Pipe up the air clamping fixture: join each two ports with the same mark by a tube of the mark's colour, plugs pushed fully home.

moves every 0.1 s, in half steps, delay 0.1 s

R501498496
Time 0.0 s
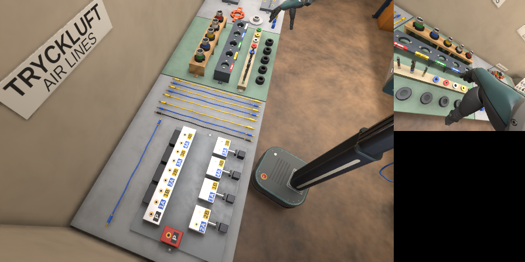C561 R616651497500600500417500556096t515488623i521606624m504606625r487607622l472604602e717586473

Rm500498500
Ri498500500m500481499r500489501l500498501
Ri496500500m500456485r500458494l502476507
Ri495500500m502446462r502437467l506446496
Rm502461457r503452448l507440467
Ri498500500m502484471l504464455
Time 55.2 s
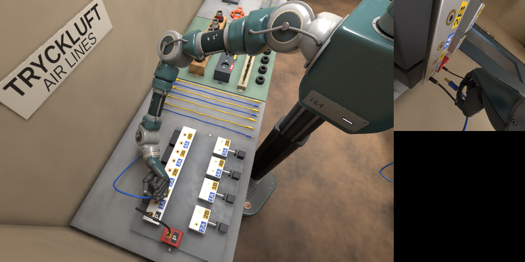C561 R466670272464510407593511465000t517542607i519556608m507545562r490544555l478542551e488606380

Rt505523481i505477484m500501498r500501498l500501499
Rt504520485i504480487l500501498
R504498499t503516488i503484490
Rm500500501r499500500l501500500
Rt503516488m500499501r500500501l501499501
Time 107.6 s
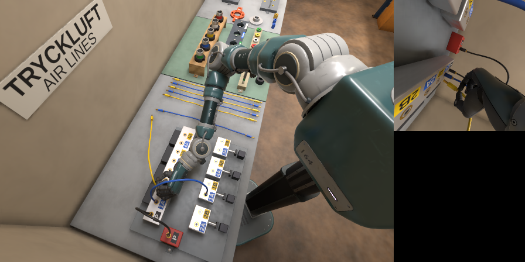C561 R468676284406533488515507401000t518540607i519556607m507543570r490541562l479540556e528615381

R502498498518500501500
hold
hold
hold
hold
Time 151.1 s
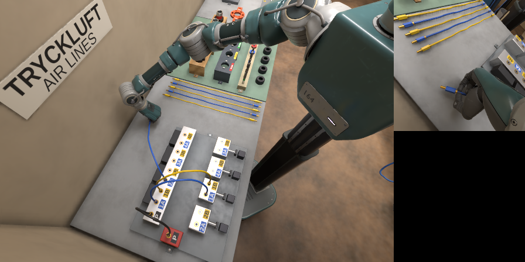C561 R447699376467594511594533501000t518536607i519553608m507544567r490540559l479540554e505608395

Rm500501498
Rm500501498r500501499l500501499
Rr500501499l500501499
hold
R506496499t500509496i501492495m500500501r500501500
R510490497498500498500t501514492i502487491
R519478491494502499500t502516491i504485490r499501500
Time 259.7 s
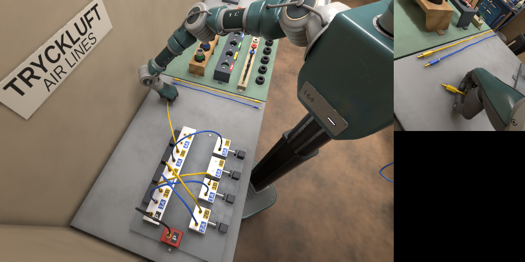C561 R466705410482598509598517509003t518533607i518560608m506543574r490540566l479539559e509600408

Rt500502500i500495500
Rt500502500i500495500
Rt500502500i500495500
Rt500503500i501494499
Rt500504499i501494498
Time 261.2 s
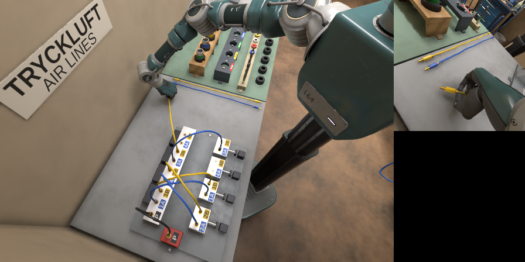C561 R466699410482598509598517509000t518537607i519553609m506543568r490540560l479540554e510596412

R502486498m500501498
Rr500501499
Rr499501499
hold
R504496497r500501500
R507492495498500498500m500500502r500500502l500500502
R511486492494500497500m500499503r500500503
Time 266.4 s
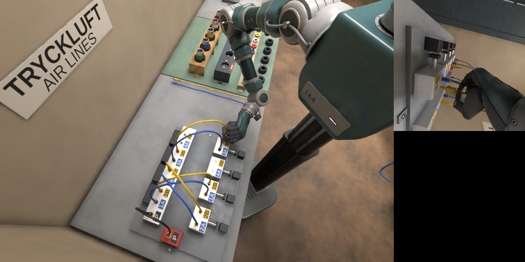C561 R531678338411541481515486402000t518537607i519553608m507544566r490542559l478541553e540606427

R502510500502500500500i504484488r500500499
R502508498504500499500t502518489i504483488m500500499
R499506496506500499500
R499504496506500499500t502519488i504482487
hold
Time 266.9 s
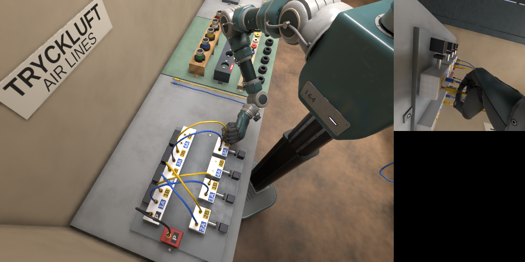C561 R531680339411541482515488402000t518537606i519553608m507544565r490542558l478541553e540608426

Rt502520487i504481486
hold
Rt503521486i505480485
R500504498
R500512498t503522485i505480484
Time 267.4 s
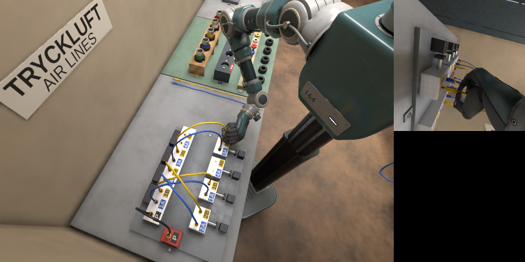C561 R531680339411542482515490402000t518537606i519553608m507544565r490542558l478541553e540607426

R500520500i505479484
R500528502t503523484i505479483
R500532502i505478483
R501534504502500498500t503523484
R501530504t503524483i505477482
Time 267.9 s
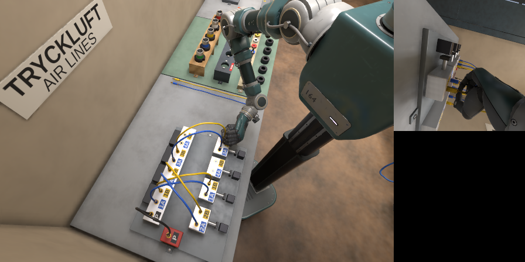C561 R531684339411541482515489402000t518537606i519553608m507544565r490542558l478541553e541610425

Ri506477481
Rt504524483i506476481r499501499
Rt504525482l500501499
Ri506475480
R503526504t504523485i506478483r500500501l501500500
R503522504t502512493i503489492m500499503r501498503l501498502
R502518502t501498499i500504498m500500504r500499503l501498505
R502510502t500493501i499509500m500498505r500499506l500499504
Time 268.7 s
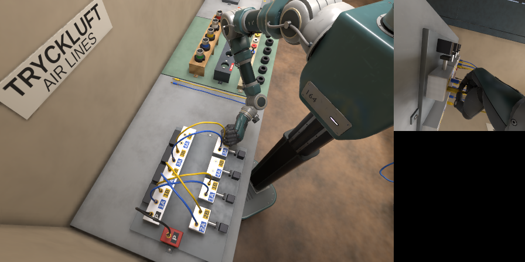C561 R531684339411542482515489402000t517538605i519554607m507544566r490542559l479540553e541609425

R504502499t502492502i499508501m500498504r500499506
R506494501t503491503i499506501m500499504l500500502
R512488500t501497501i500501500m499502504
R523484503l500500502
R533482507502502498500t500502500i500499500m500501501
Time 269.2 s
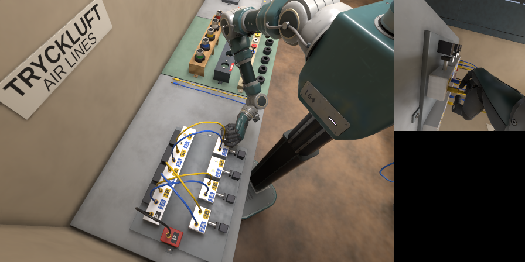C561 R532684339411542482515490402008t518529606i518564608m506543573r490540566l478539558e541609425

R540484515503502492500l501500501e501486510
R542488528506504483500
R544496542508508471500
R546506556510512458500
R548516568511516450500
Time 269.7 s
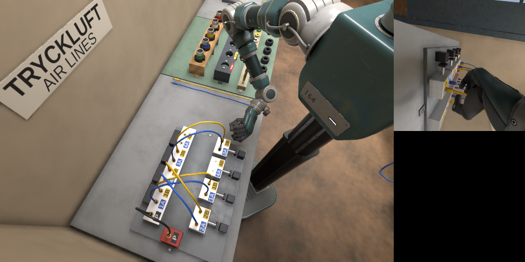C561 R541681344415550486512491401007t518531606i518563608m506543574r490540566l479539559e542604429

R549522574512518444500
R549526576510518440500
R547526578507520438500
R545526578506522439500
R545526576504522439500
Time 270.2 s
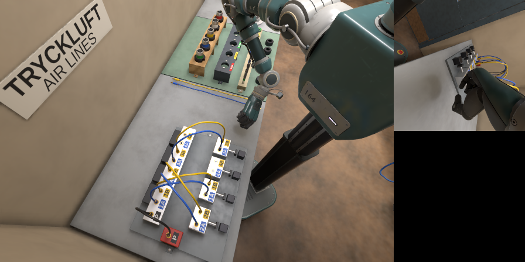C561 R556688366452588503493500400007t518531606i518563608m506543574r490540566l479539559e539590434

R545528578500522441500
R543528577498524442500
R543530577496524442500
R541528573494524444500
R538526571495524448500
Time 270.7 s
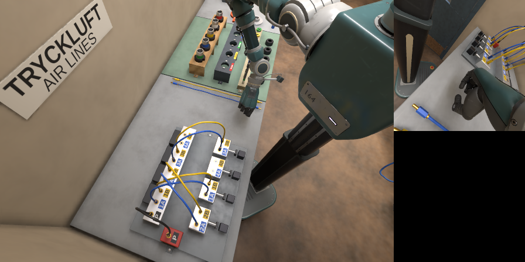C561 R569696386503600506475507404007t518531606i518563608m506543574r490540566l479539559e536578436

R535522560496522456500
R528518544495516466500
R520512527497512476500
R512508514498508484500
R507504505499504492500
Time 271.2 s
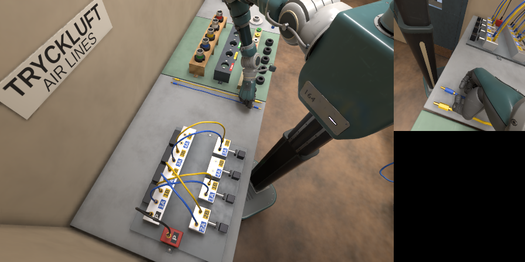C561 R578701400537593498463513408007t518531606i518563608m506543574r490540566l479539559e537580436

hold
hold
hold
hold
R499504494
R499512492500498500500
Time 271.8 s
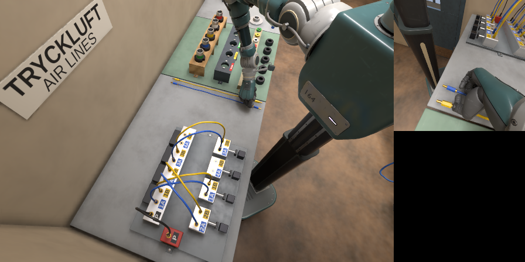C561 R579702401541591497462514409007t518531606i518563608m506543574r490540566l479539559e537581436

R499520490500498502500
R499522490
R501522492
R499518494502498500500
R500514498
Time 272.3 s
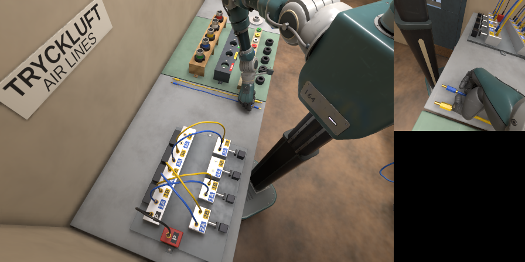C561 R579706400540592497463514408007t518531606i518563608m506543574r490540566l479539559e537585435

R499510496
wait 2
Ri499502503
Ri499503503
R502506502502500500500t500502500i500500502
Rt500505500i500497502
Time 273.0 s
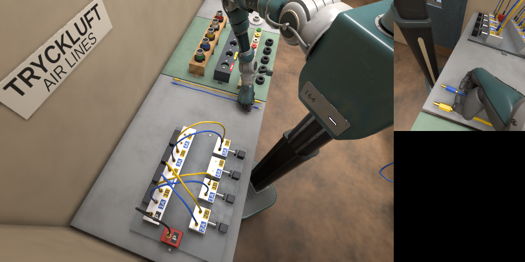C561 R578708399540592498464513408005t518532606i518561606m506543574r490540566l479539559e537586435

hold
Ri500497502
Rt500502500i500496501
hold
Rt500502500i500496501
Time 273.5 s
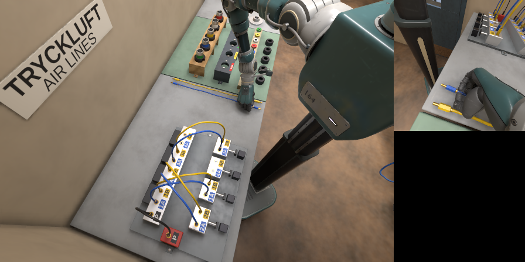C561 R578708399540592497463513408000t518537607i519556607m506543574r490540566l479539559e537586434

Rt500503500
Ri500496501
Rt500500499i500500501
Rt500504497i500497498m500500499r500500499
Rt500508495i501493496m500500497r500500497l500500497
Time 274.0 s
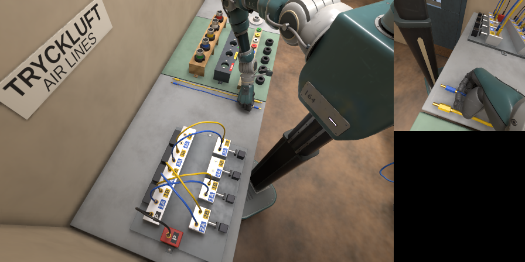C561 R578708399540592498463513408000t518537607i519554608m506543574r490540566l479539559e537586435

R503504504t501511494i502491495
R502496502m500500497r500500497
R502486502m500500497r500500497l501501498
R502468498t500508495i500493496m500500497r500500497l501501498
R501456496t499505497i498496498m500500497r500500497l500501498
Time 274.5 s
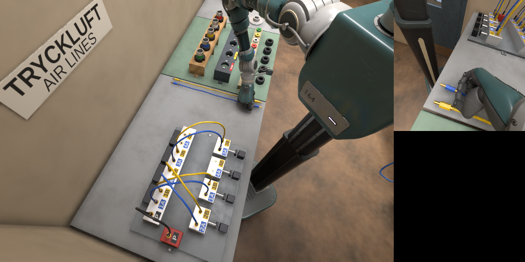C561 R578706400540592498464514408000t519538607i521553607m507544569r490540561l479540556e537585435

R501458496m500500497r500500497l500500498
R502470498m500500497l500500498
R502486498m500500497r500501498l500501498
Rm500501498
Rr499501499
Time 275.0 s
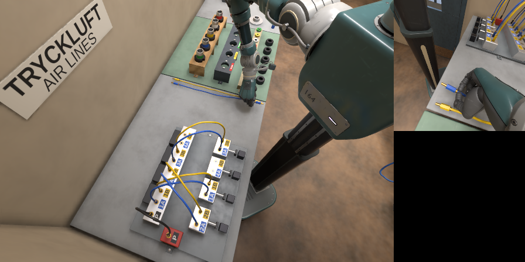C561 R578698400540592499464514408000t518538607i519554607m507544565r490540558l479541553e536577436

Rr499502499
hold
hold
hold
R502498498
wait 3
R495498495501500504500t501509495i502493496m500500501r500500501
R489496491504498512500t501514492i502488493
R473490484507496523500t502516490i503486491r500501500
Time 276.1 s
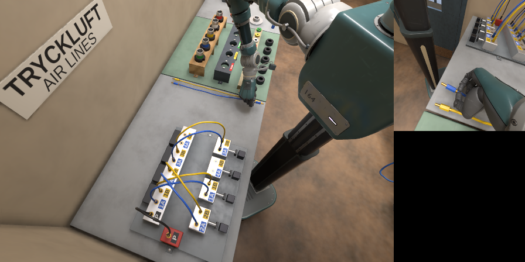C561 R578698399538592499463514408000t518538607i520554607m507545564r490542557l478542552e536577436

R460486477509494533500m500500499r500501499
R447482471512490543500l500500499
R441480468515486550500r500500499
R437480466516482556500m500501499
R435480467514478559500
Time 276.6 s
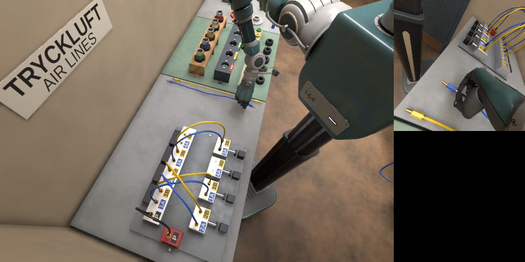C561 R564694394504599510467511406000t518538607i519553607m507545564r490543556l478542551e536573436

R437482466512476559500
R437482466510476557500t502517489i503485490
R436484464508478557500t502516490i503486491
R434484463506478560500
R436486464504478560500t502517489i503485490
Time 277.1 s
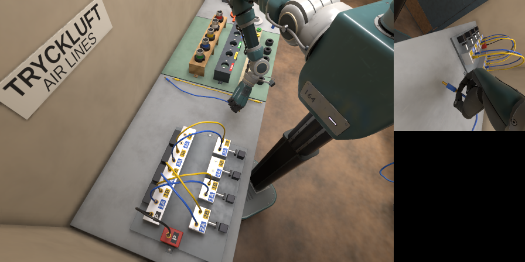C561 R545689386453587515481507402000t518538607i519553607m507545563r490543556l478542551e536577436

R436486464504478558500t502516490i503486491e501540492
R436486463502478558500
R434486461500478559500
R429486457497478551500
R423482452496478543500
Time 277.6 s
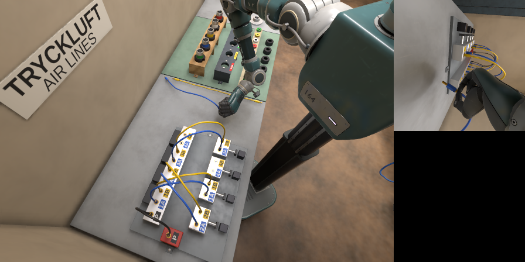C561 R527684376414551504498504400000t518538607i519553607m507545563r490543556l478542551e538588434

R414478445496476531500
R410474436497474519500
R405472427499472508500t502518489i503485490
R406474420500472502500
R416480417500474500500t503520486i504482487
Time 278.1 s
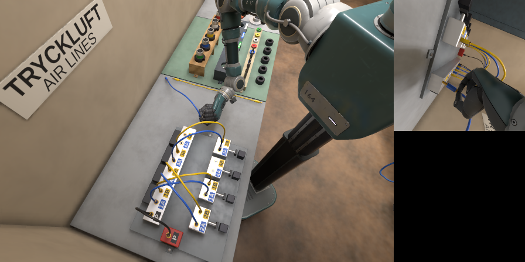C561 R504677360407533482520502402000t518538607i519553607m507545563r490543556l478542551e534588432

R426486418500478500500t502518489i503484490r500501499
R443494423500484500500t503520486i504482487
R456500431500488500500t504523483i505479484e477524479
R472504443t504526479i506477481
R482504458
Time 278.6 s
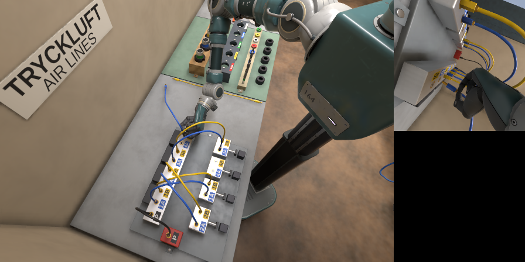C561 R488675341411533468534502406000t518538607i519553608m507545563r490543556l478542551e528591428

R494504475t503523484i504480485m500500498r500500499l500501499
R498502484t503519488i504484489
Rt502516490i503486491m500500499
Rt501513492i502489493m500500501r500500501l501499501
Rm500499503
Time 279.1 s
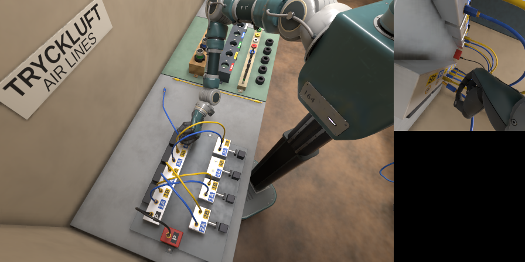C561 R485676335411533467535502406000t518538608i519553608m507545561r490543555l478542550e527596426

Rt501511494i502491495r500499502l501499502
Rt500508496i501494497m500499503r500499503l501499502
Rt500506496i501495497m500499504r500499503l501499503
R504498499t500507496r500499503l500499503
Ri501494496m500500503
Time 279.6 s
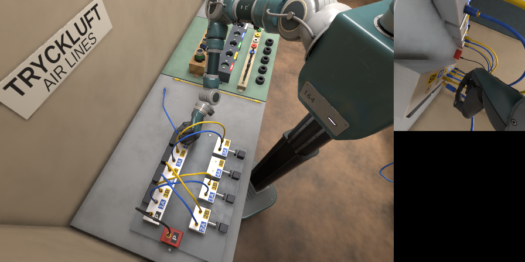C561 R485676335411533468535502406000t518538608i519553608m507544567r490542559l479540554e527595426

R504498499t500508495i501493496
R504498499t500509495
Ri501492495
Rt501510494m500500499
R502502500t501511494i502491495r500500499l501500499
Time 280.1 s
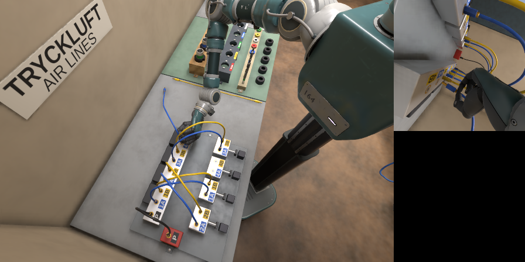C561 R485676335411533468535502406000t518538608i519553608m507544568r490541560l478540555e527595426

R503508504t501511493i502490494
R503512504t501512493m500500499l500501499
R503512504t501513492i502489493
R502508500502500500500m500500498r499501499
R506508497506500501500t501514491l500500499
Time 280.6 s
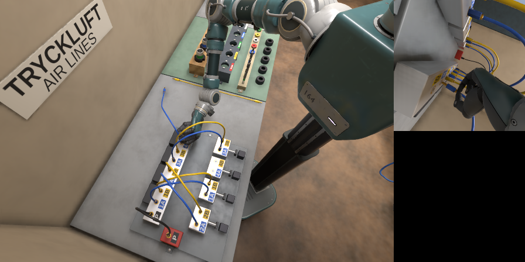C561 R485679336411533468535502406000t518538608i519553608m507544567r490542559l478541554e527596425

R509506495508500503500i503488492r500500499
R511504494508500503500t502515491i503487492m500501499r500500499
R510502497508500503500t502516490i503487491r500500499
Ri503486491m500500499r500501499l501501499
Rt502517489i503486490
